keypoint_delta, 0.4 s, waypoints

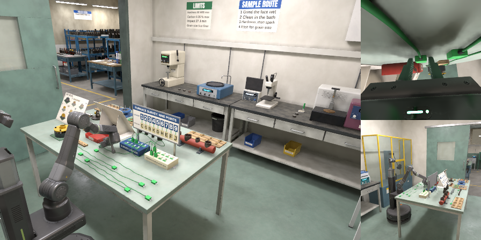R -610 931 1735, -63 57 53, -64 0 -77, 34. Base. Camera 948, 1 36 93, 100 -4 0

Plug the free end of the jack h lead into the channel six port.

R501496499479500474522500526
